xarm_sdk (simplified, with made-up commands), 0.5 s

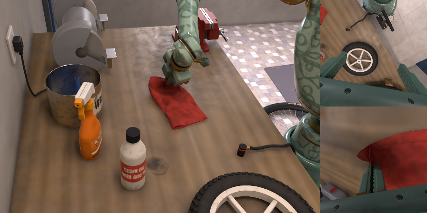R 278 -523 41, -27 -42 -87, 46 74 -50, 3. L 412 -5 432, 0 0 -100, 0 100 0, 110. Camera 1119 -65 723, -66 -38 -64, -54 84 5
right.set_servo_cartesian([277.9, -522.6, 40.8, -150.3, -0.5, 148.0])
right.set_gripper_position(25)
left.set_servo_cartesian([411.8, -4.6, 431.7, 179.9, 0.0, 180.0])
left.set_gripper_position(850)

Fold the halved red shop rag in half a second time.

right.set_servo_cartesian([317.4, -464.7, 73.3, -147.9, -2.4, 148.7])
right.set_gripper_position(29)
left.set_servo_cartesian([411.8, -4.2, 431.7, 180.0, 0.0, 180.0])
